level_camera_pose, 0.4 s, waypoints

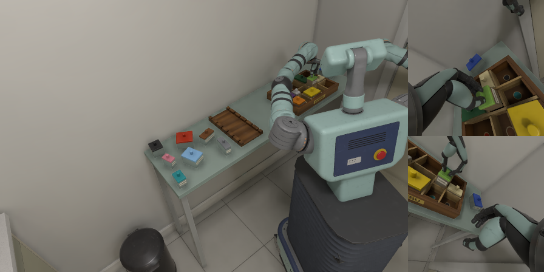R 683 836 1253, 0 100 0, -20 0 98, 36, tips 12 15 104, 20 63 105, 5 63 105. L 491 866 1343, -2 100 -5, -60 -5 -80, 7, tips 12 -28 104, 19 -48 105, 5 -49 105. Base. Camera 978, -9 68 73, 99 13 0
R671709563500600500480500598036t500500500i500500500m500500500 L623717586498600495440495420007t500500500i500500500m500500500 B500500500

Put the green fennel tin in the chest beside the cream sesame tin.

R671709563500600499481501598036 L623718586498600496440495420000t501491497i499504498m500505498
